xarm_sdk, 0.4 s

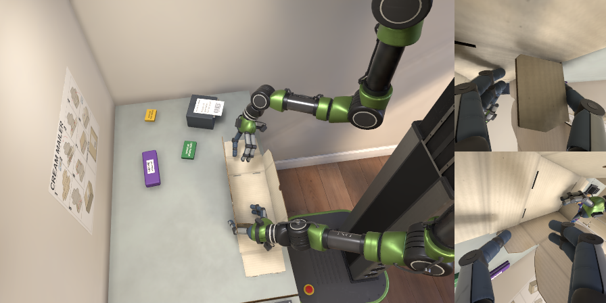R 423 -259 71, 29 71 -64, -41 70 59, 61, tips 0 -40 146, 12 38 146, -12 38 146. L 448 -33 30, 40 -71 -58, 90 43 9, 78, tips 0 48 146, 12 -48 146, -12 -48 146. Base. Camera 549 434 1180, -6 -54 -84, -99 13 -1
right.set_servo_cartesian([423.2, -259.4, 70.9, 137.1, 29.6, -174.4])
right.set_gripper_position(412)
right.move_thumb(0.0, -40.5, 145.7)
right.move_index(11.5, 37.7, 146.5)
right.move_middle(-11.5, 37.7, 146.5)
left.set_servo_cartesian([448.4, -33.0, 29.8, 171.0, 54.3, 108.3])
left.set_gripper_position(527)
left.move_thumb(0.0, 47.6, 145.9)
left.move_index(11.5, -47.7, 146.2)
left.move_middle(-11.5, -47.8, 146.4)
base.move(0.0, 0.0, 0.0)

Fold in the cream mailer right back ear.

right.set_servo_cartesian([469.6, -275.4, 54.4, 147.1, 40.1, -164.5])
right.set_gripper_position(407)
right.move_thumb(0.0, -39.1, 145.7)
right.move_index(11.5, 38.2, 147.2)
right.move_middle(-11.5, 38.2, 147.2)
left.set_servo_cartesian([446.3, -31.9, 19.9, 168.1, 53.0, 106.5])
left.set_gripper_position(542)
left.move_index(11.5, -50.7, 147.9)
left.move_middle(-11.5, -48.2, 146.4)
base.move(-0.1, 0.0, 0.0)
